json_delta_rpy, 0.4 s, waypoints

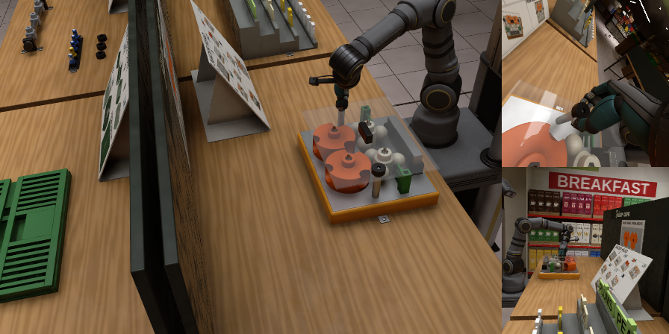R 370 40 140, 1 1 -100, -40 -92 -1, 29, tips 13 21 104, 18 63 106, 3 61 107. Base. Camera 757 1114 949, -9 -74 -67, -98 19 -8

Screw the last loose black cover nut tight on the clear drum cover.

{"arm": {"position": {"x": -1.8, "y": 0.0, "z": 0.1}, "rotation": {"roll": -0.1, "pitch": 0.4, "yaw": 53.3}, "grip": 0.49, "thumb": {"thumb_x": 0.0, "thumb_y": -7.0, "thumb_z": 0.0}, "index": {"index_x": 0.0, "index_y": 1.1, "index_z": 0.0}, "middle": {"middle_x": 0.6, "middle_y": 4.9, "middle_z": -2.0}}, "base": {"forward": -0.1, "left": -0.2, "turn_left": 0.0}}
